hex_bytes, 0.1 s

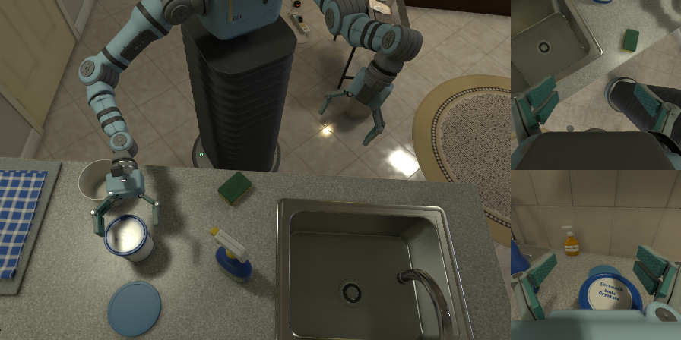R -269 806 242, 19 7 -98, -98 -1 -19, 120. L 251 694 481, -29 92 -27, -82 -10 56, 120. Camera 998, 4 89 45, 100 -5 0

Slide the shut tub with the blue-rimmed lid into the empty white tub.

7DC82D7D37227BE82100087C84D7D37DB83788E000
